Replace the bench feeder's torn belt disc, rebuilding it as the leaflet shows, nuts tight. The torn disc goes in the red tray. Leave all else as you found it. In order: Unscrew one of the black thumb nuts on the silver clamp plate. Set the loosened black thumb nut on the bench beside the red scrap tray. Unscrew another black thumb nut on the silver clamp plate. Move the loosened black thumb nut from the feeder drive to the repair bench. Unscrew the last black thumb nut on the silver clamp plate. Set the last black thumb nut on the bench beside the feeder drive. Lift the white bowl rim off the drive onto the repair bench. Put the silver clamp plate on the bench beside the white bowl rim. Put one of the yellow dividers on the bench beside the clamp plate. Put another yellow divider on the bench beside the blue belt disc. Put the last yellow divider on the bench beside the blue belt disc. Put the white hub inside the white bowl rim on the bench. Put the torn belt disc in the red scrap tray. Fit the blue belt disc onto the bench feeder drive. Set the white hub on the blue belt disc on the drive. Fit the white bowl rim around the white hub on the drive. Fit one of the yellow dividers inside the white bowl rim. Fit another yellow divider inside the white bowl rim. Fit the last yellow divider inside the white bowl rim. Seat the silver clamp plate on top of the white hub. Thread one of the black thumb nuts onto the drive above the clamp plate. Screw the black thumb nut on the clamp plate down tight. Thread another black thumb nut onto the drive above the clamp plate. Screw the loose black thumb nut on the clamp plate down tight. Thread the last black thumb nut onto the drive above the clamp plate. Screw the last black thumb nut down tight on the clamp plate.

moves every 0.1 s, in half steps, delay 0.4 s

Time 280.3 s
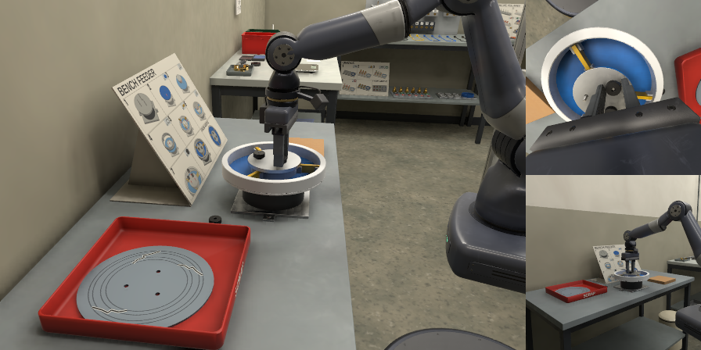C525 R513599464500600500474500404031e592508460

R502498500500620500500
R502498500500622500500
R502498500500620500500
R502498500500618498500
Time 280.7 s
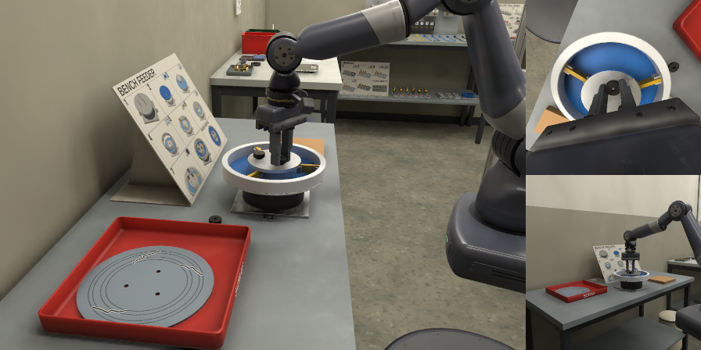C525 R513599464499600500424500435023e593508460

R500498500498618498500
R500498500498620500500
R500498500500620500500
R500498500500618500500
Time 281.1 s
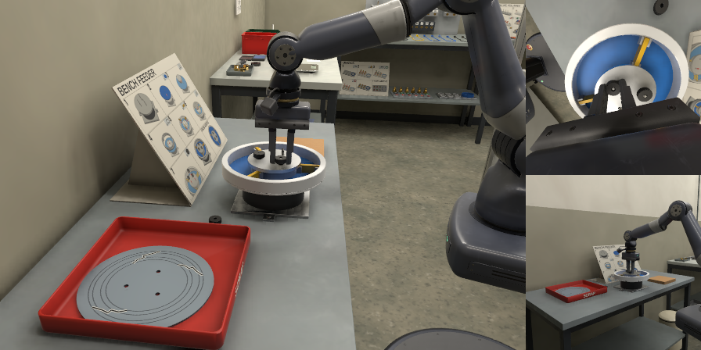C525 R513599464499600500400499508023e593508460

R500498500500620500500
R500498502498620500500
R500498502498622500500
R500498502500620500500
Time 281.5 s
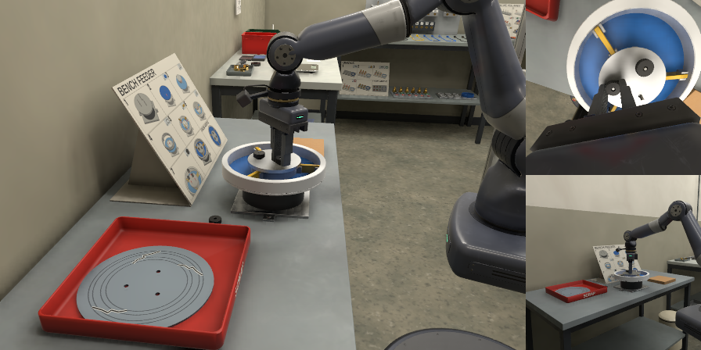C525 R513599464500600501452499588023e593508460

R500498502500620500500
R500498502500620500500
R500498502500620500500
R500498502500620500500
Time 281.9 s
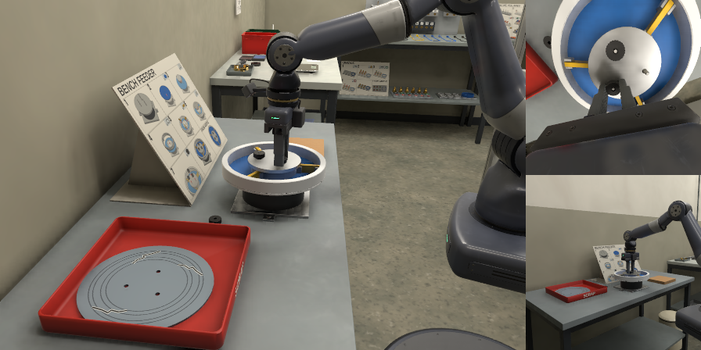C525 R513599464500600501540499592023e592508460

R500498502500620500500
R502498502500620500500
R502498502500620500500
R502498502500620500500
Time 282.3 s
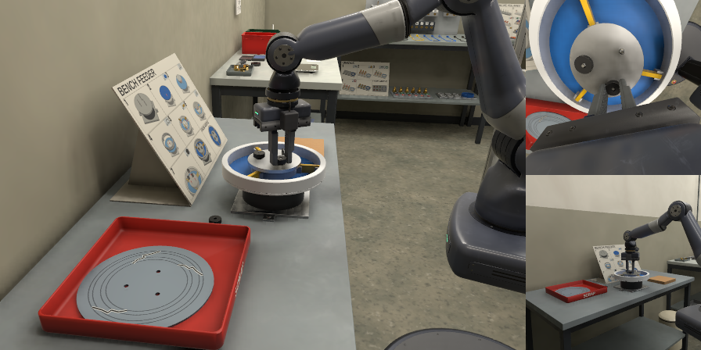C525 R513599464500600501596500527023e592508460

R502498502500620500500
R502498502500614500500
R502496502500572500500
hold
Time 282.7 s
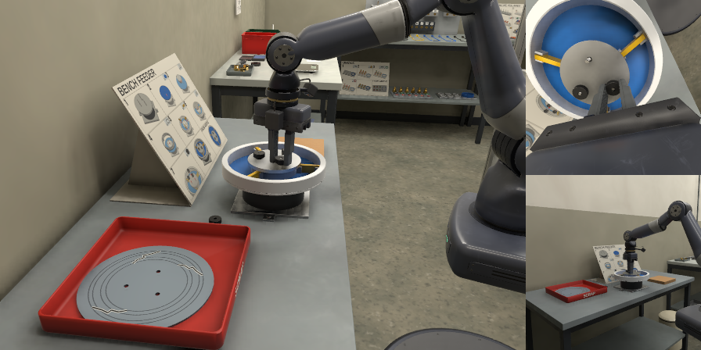C525 R513599464500600500587500450023e592508460

hold
hold
hold
R502496502498450500514
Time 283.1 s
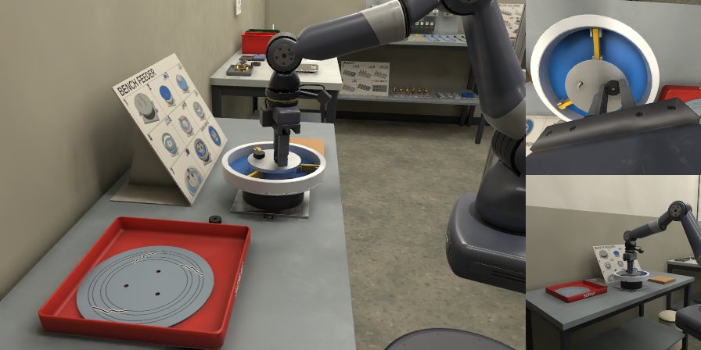C525 R513599464500600500522500402023e592508460

R502496502498400500508
R502498500500382500500
R502500500500382500500
R504500500500380500500
R504498502500380500500
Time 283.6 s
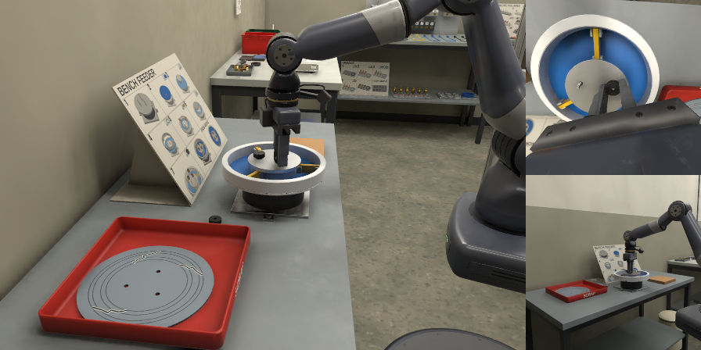C525 R513599464500600500532500405026e592508460

R502498500500380500500
R502498500498380500500
R502500500498380500500
R502498502500380502500
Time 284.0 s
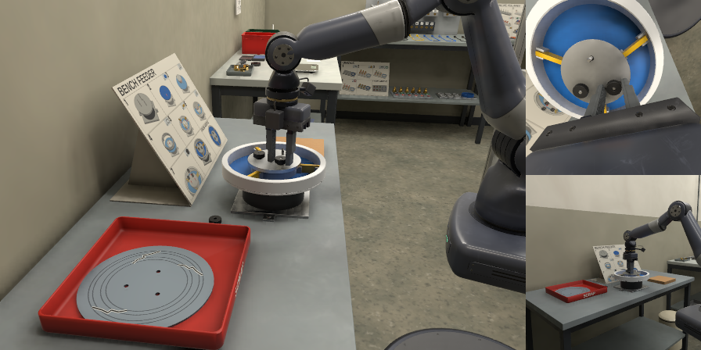C525 R513599464500600500589500454031e592508460

R502498502500380502500
R502498500500380500500
R502500500500380500500
R502500500500380500500
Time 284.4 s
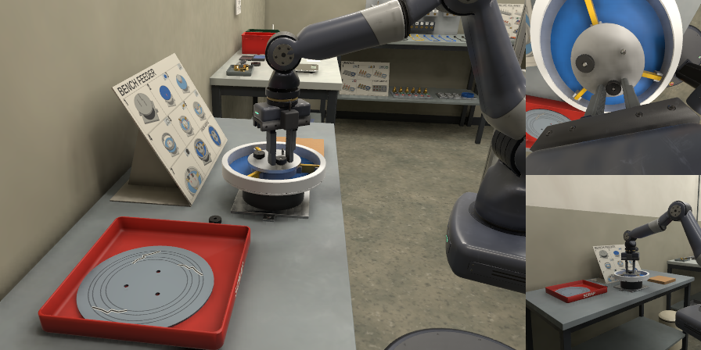C525 R513599464500600500586500551031e592508460

R502498502500380500500
R502498502500380502500
R502498502500380502500
R502498500500380500500
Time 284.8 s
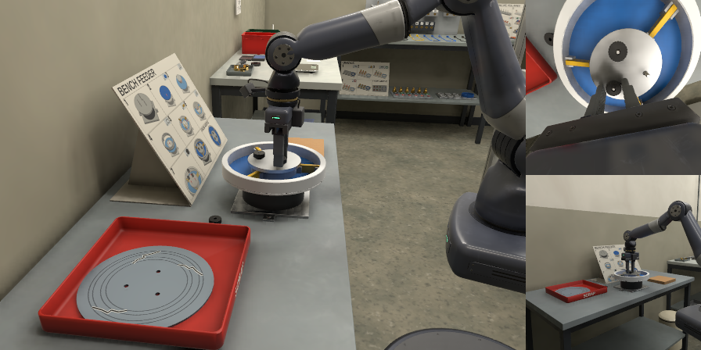C525 R513599464500600500513500599031e592508460

R502498500500378500500
R502498500500380502500
R504498502500380502500
R504498502500382500500
